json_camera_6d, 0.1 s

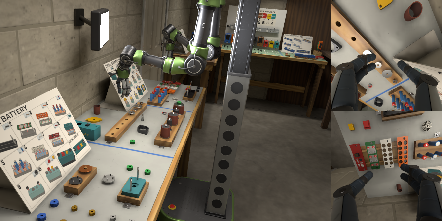R 23 -349 2116, -8 93 36, -27 33 -90, 60, tips 0 -39 145, 12 38 147, -12 38 147. L -241 -99 1623, -7 93 36, -53 -34 78, 47, tips 0 33 145, 12 -32 146, -12 -32 147. Base. Camera 648, 8 -93 -36
{"right": {"position": [0.023, -0.349, 2.116], "rotation": [0.958, 0.175, -0.225, -0.273, 0.328, -0.905], "gripper": 0.060, "thumb": [0.000, -0.039, 0.145], "index": [0.012, 0.038, 0.147], "middle": [-0.012, 0.038, 0.147]}, "left": {"position": [-0.241, -0.099, 1.623], "rotation": [-0.845, 0.140, -0.516, -0.531, -0.339, 0.777], "gripper": 0.047, "thumb": [0.000, 0.033, 0.145], "index": [0.012, -0.032, 0.146], "middle": [-0.012, -0.032, 0.147]}, "base": [0.000, 0.000, 0.000]}

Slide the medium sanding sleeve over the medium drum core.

{"right": {"position": [0.023, -0.349, 2.116], "rotation": [0.958, 0.175, -0.226, -0.273, 0.327, -0.905], "gripper": 0.060, "thumb": [0.000, -0.039, 0.146], "index": [0.012, 0.038, 0.147], "middle": [-0.012, 0.038, 0.147]}, "left": {"position": [-0.316, -0.081, 1.625], "rotation": [-0.792, 0.161, -0.589, -0.605, -0.331, 0.724], "gripper": 0.047, "thumb": [0.000, 0.033, 0.145], "index": [0.012, -0.031, 0.147], "middle": [-0.012, -0.032, 0.147]}, "base": [0.000, 0.000, 0.000]}
